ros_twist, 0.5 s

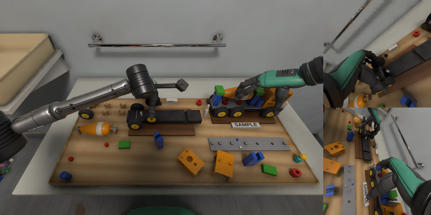R 445 -306 941, 1 0 -100, 55 83 1, 96, tips 15 -12 123, 21 106 124, 4 106 125, -13 107 122, -28 104 102. L 500 34 877, 0 1 -100, -100 1 0, 96, tips 15 12 123, 21 -101 124, 4 -102 125, -13 -98 122, -28 -94 107. Base. Head 0 43. Camera 136 -1 1291, 64 0 -77, 0 -100 0

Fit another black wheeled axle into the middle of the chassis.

right_twist: {linear: {x: 0.000, y: 0.000, z: 0.000}, angular: {x: 0.00, y: 0.00, z: 0.00}}
right_gripper: {position: 0.096}
right_thumb: {thumb_x: 0.000, thumb_y: 0.000, thumb_z: 0.000}
right_index: {index_x: 0.000, index_y: 0.000, index_z: 0.000}
right_middle: {middle_x: 0.000, middle_y: 0.000, middle_z: 0.000}
right_ring: {ring_x: 0.000, ring_y: 0.000, ring_z: 0.000}
right_little: {little_x: 0.000, little_y: 0.000, little_z: 0.000}
left_twist: {linear: {x: 0.001, y: 0.001, z: -0.014}, angular: {x: 0.00, y: 0.00, z: 0.00}}
left_gripper: {position: 0.083}
left_thumb: {thumb_x: 0.000, thumb_y: 0.000, thumb_z: 0.000}
left_index: {index_x: 0.000, index_y: 0.000, index_z: 0.000}
left_middle: {middle_x: 0.000, middle_y: 0.000, middle_z: 0.000}
left_ring: {ring_x: 0.000, ring_y: 0.000, ring_z: 0.000}
left_little: {little_x: 0.000, little_y: 0.000, little_z: 0.000}
cmd_vel: {linear: {x: 0.000, y: 0.000}, angular: {z: 0.000}}
head: {pan: 0.00, tilt: 0.00}
